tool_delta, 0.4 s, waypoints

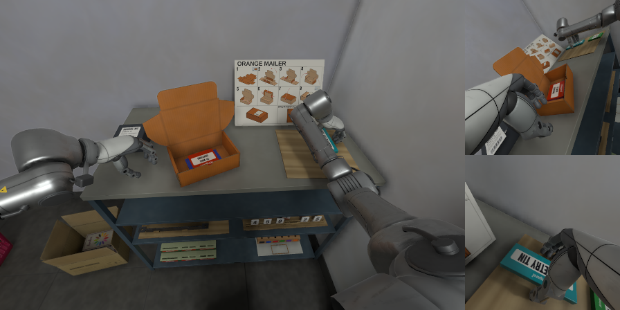R 414 546 686, 0 98 18, 100 0 1, 77, tips 11 4 134, 25 97 136, 7 97 135, -11 98 131. L -261 426 394, 15 97 21, -56 26 -78, 40, tips 14 -23 134, 25 -79 135, 6 -79 136, -12 -79 131. Base. Head -19 44. Camera 1409, 0 69 72, 100 0 0

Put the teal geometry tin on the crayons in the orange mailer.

R500500501500500500492t501504500i500496500m500495500r500495500 L500500500500500501501t500499500i500501500m500499500r500501500 B500500500 E501500
